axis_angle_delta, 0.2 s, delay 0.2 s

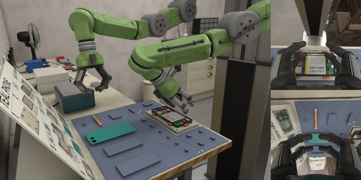R 596 -105 124, 0 20 -98, -100 -2 0, 14, tips 18 -15 130, 18 15 130, -18 14 131, -18 -15 131. L 307 24 57, -65 -1 -76, -1 100 0, 53, tips 19 35 147, 18 -34 147, -18 -34 147, -18 34 146. Base. Camera 788 562 359, -45 -84 -32, -88 48 -4

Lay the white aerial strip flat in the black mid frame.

right position: 0.0 0.0 0.0; thumb: 0.0 0.1 0.0; index: 0.0 0.0 0.0; middle: 0.0 0.0 0.0; ring: 0.0 0.0 0.0
left position: -0.1 0.0 -0.4; rotation: -0.08 -0.99 0.08 0.5; gripper: 5.3; thumb: 0.0 0.0 0.0; index: 0.0 0.0 0.0; middle: 0.0 0.0 0.0; ring: 0.0 0.0 0.0
base: 0.0 0.0 0.0
